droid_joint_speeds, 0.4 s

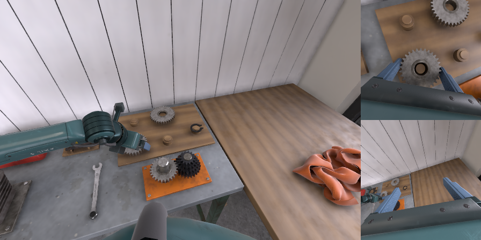R joints 80 115 -32 131 -71 69 25, 329 -385 408, 83 9 -55, 8 -100 -4, 110. L joints 72 40 -90 110 -130 66 53, 495 100 20, 44 -19 -88, -40 -92 -1, 94. Torso joints 351. Base. Head -8 43. Camera 111 -11 476, 72 -10 -68, -14 -99 0

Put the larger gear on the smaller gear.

[0.00, 0.00, 0.00, 0.00, 0.00, 0.00, 0.00, 0.00, 0.18, 0.05, 0.11, 0.11, 0.28, 0.12, -0.19, 0.28, 0.000, 0.000, 0.000, 0.000, 0.00, 0.00]
